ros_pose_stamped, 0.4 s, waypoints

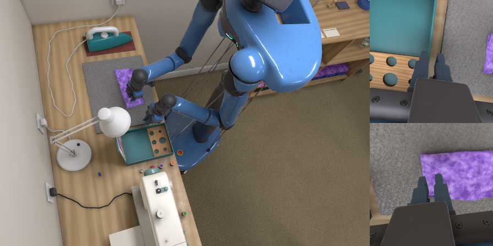R 452 -11 994, 14 -2 -99, 31 -95 7, 14. L 397 148 1019, 41 3 -91, 5 -100 -1, 14. Base. Camera 562 700 2375, -24 -35 -91, -96 20 19
right_pose: {position: {x: 0.4518, y: -0.0115, z: 0.9936}, orientation: {x: 0.985, y: 0.159, z: 0.069, w: 0.022}}
right_gripper: {position: 0.0137}
left_pose: {position: {x: 0.3973, y: 0.1483, z: 1.0185}, orientation: {x: -0.977, y: -0.025, z: -0.212, w: 0.011}}
left_gripper: {position: 0.0137}
base: {forward: 0.0000, left: 0.0000, turn_left: 0.000}

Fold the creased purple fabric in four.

right_pose: {position: {x: 0.4291, y: -0.0152, z: 0.9645}, orientation: {x: 0.995, y: 0.088, z: 0.043, w: -0.003}}
left_pose: {position: {x: 0.3983, y: 0.1522, z: 1.0197}, orientation: {x: -0.977, y: -0.043, z: -0.210, w: 0.009}}
